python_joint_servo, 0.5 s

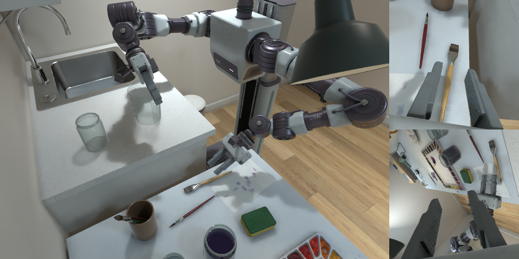R joints 97 0 -63 64 -70 18 -3, 542 215 1108, -6 78 -62, -26 -61 -75, 42. L joints 83 95 -129 142 14 -42 -106, 425 353 853, 82 -7 -57, -8 -100 0, 36. Torso joints 641. Camera 745 780 1522, -37 -64 -67, -86 51 -1
right.servo_j([1.700, 0.006, -1.101, 1.124, -1.223, 0.318, -0.060])
right.gripper.move(0.042)
left.servo_j([1.445, 1.654, -2.244, 2.472, 0.251, -0.739, -1.856])
left.gripper.move(0.036)
torso.move(0.641)

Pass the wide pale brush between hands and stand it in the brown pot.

right.servo_j([1.751, -0.188, -1.172, 0.722, -1.228, 0.436, 0.040])
left.servo_j([1.441, 1.651, -2.250, 2.481, 0.263, -0.752, -1.865])
